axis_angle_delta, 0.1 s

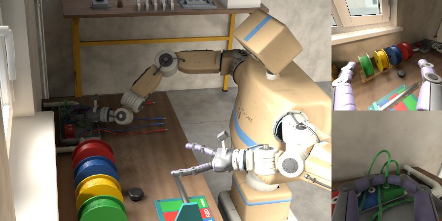R 714 -364 54, 91 -40 -5, -40 -91 0, 2, tips 0 -10 129, 0 9 130. L 409 309 249, 85 -48 -22, -49 -87 -1, 126, tips 0 75 146, 0 -74 147. Base. Camera 743 1488 1090, -20 -85 -49, -98 21 4

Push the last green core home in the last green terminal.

right position: 0.0 0.0 -0.1; rotation: 0.16 0.99 0.01 0.1; gripper: 2.2; thumb: 0.0 -1.1 0.2; index: 0.0 1.2 0.0
left position: 0.0 0.0 0.0; rotation: 0.58 0.81 -0.08 0.1
base: 0.0 0.0 0.0
